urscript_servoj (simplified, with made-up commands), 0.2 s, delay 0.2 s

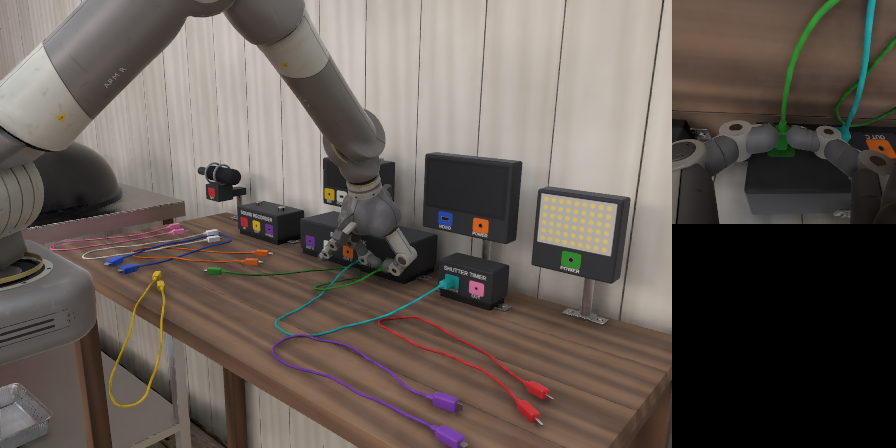R joints 51 43 45 104 -49 32 -86, 682 -137 35, 37 7 -93, -5 100 5, 6, tips 0 -17 157, 30 124 157, 0 12 160, -30 127 154. Torso joints 718. Base. Camera -116 -783 392, 70 67 -25, 69 -72 0
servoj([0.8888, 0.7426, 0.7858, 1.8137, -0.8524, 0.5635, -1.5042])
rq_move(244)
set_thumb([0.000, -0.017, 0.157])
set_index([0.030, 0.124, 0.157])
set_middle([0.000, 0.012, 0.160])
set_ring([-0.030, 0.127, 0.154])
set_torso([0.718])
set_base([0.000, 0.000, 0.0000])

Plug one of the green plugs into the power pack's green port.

servoj([0.8846, 0.7425, 0.7831, 1.8113, -0.8528, 0.5660, -1.5005])
rq_move(231)
set_thumb([0.000, -0.022, 0.157])
set_index([0.030, 0.124, 0.158])
set_middle([0.000, 0.017, 0.160])
set_ring([-0.030, 0.128, 0.154])
